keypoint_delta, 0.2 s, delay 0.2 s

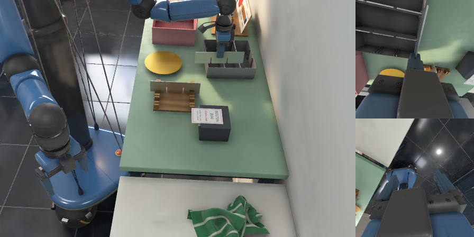R -255 772 498, 0 100 0, -70 0 -72, 94. L 220 850 1179, 3 100 0, 2 -1 -100, 2. Base. Camera 980, 4 73 68, 100 -5 0

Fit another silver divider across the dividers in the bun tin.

R500500500 L553504559504500505504500496 B500500500
